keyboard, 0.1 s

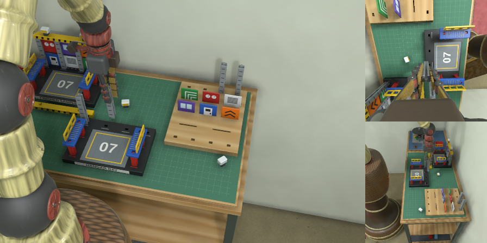R -214 928 890, 1 100 0, -20 1 -98, 17. Base. Camera 1094, 0 76 65, 100 -1 0

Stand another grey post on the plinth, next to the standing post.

> a5 f5 s2 x9
